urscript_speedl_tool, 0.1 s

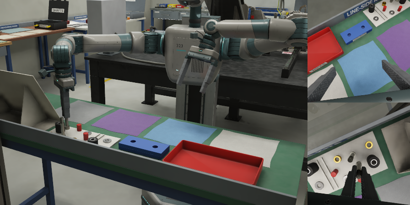R -365 540 1339, 0 100 0, -52 0 85, 13. L 163 419 1375, -35 89 -29, -63 0 77, 128. Base. Camera 645, 1 34 94, 100 -1 0

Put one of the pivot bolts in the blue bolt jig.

speedl(in_tool([-0.044, -0.060, -0.093, 0.00, 0.00, 0.00]), a=5) # right
rq_move(239) # right
speedl(in_tool([-0.002, -0.003, -0.002, 0.00, 0.00, 0.00]), a=5) # left
rq_move(0) # left
set_base([0.000, 0.000, 0.00])
